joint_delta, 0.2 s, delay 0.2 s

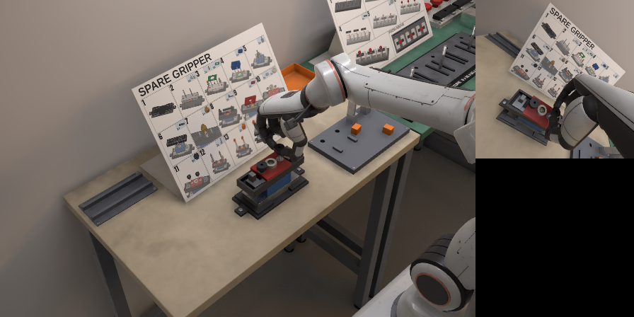R joints -1 -22 124 -13 47 -12, 508 30 109, 0 -1 -100, 100 2 0, 9, tips 24 44 154, 25 85 156, 9 64 89, -14 61 80, -31 60 72. Torso joints 345. Base. Camera -168 690 942, 58 -46 -67, -65 -76 -4

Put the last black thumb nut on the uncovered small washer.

R506496511517488492491t502506499i501495498m500500500r500500500l501500500 B500500500
